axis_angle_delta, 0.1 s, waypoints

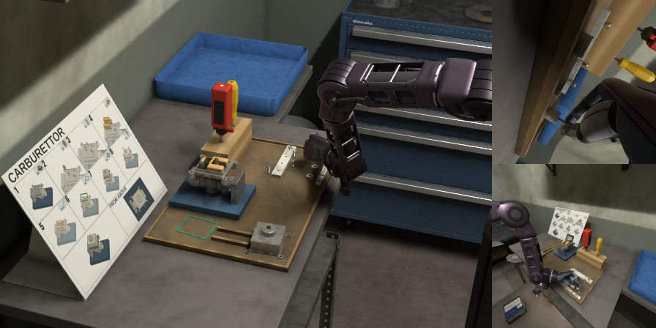R -226 -574 945, -95 -14 -28, 15 -99 1, 0, tips 13 33 105, 13 47 106, 5 36 56, -8 35 50, -18 34 45. Base. Camera 1495 -35 2002, -78 -34 -53, -40 91 1

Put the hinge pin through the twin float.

position: 0.0 0.0 0.4; rotation: 0.64 0.47 -0.61 0.9; thumb: 0.1 0.8 -0.2; index: 0.1 -0.8 -0.3; middle: 0.0 0.0 0.0; ring: 0.0 0.0 0.0; little: 0.0 0.0 0.1
base: 0.0 0.0 0.0
